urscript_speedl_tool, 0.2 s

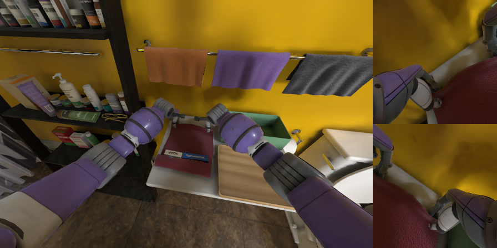R 125 513 482, 0 100 0, 16 0 99, 11, tips 15 33 125, 24 58 126, 6 58 126, -10 40 66. L -64 514 521, 0 100 0, -16 0 -99, 13, tips 15 -30 124, 24 -58 126, 7 -59 125, -10 -40 66. Base. Head 9 45. Camera 534, 0 70 71, 100 0 0

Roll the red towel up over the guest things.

speedl(in_tool([0.000, 0.000, 0.000, 0.00, 0.00, 0.00]), a=5) # right
rq_move(255) # right
set_thumb([0.001, 0.014, 0.000]) # right
set_index([0.000, -0.016, 0.001]) # right
set_middle([0.000, -0.016, 0.000]) # right
set_ring([0.000, 0.000, 0.000]) # right
speedl(in_tool([0.000, 0.000, 0.000, 0.00, 0.00, 0.00]), a=5) # left
rq_move(242) # left
set_thumb([0.000, -0.012, 0.000]) # left
set_index([0.000, 0.018, 0.001]) # left
set_middle([0.000, 0.016, 0.000]) # left
set_ring([0.000, 0.000, 0.000]) # left
set_base([0.000, 0.000, 0.00])
set_head([0.00, 0.00])
